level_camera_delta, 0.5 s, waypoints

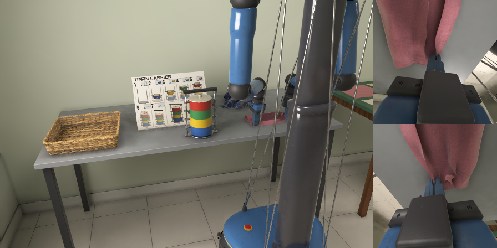R 554 702 1564, 0 100 0, -20 -1 98, 6. L 357 701 1512, 0 100 1, 20 1 -98, 2. Base. Camera 715, -2 42 91, 100 4 0

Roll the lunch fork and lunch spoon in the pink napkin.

R500486501497500500494 L498484502497500500499 B500500500
